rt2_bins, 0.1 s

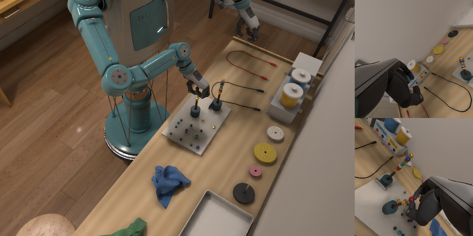R 440 -42 145, 2 -11 -99, 98 20 0, 2, tips 18 34 106, 18 57 108, 7 44 67. L 459 231 304, 0 0 -100, -100 0 0, 12, tips 17 -28 107, 18 -66 108, 6 -43 74. Base. Camera 891 -759 1133, -36 47 -81, 75 66 5

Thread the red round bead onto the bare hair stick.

0 128 128 125 128 128 128 255 128 128 128 128 128 128 128 128 128 128 128 128 128 128 128 224 128 128 128 128 128 128 128 128 128 128 128 128
